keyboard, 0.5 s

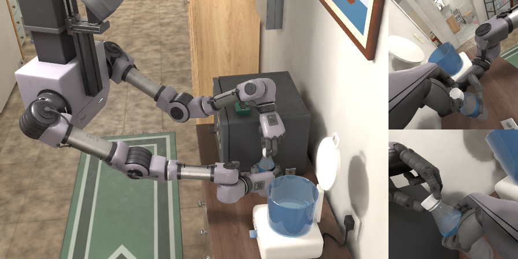R 214 1141 1382, 28 23 93, 96 -1 -28, 47, tips 15 13 124, 23 74 125, 5 76 125, -14 78 121, -34 75 108. L 209 1058 1373, 1 100 -1, -21 1 98, 21, tips 20 -29 124, 22 -66 126, 5 -63 125, -12 -43 56, -28 -40 51. Base. Camera 1263, -3 57 82, 100 5 0

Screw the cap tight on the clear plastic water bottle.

R> x19 L> e7 x15 thumb -2 3 3 index 0 -2 1 middle 0 -2 1
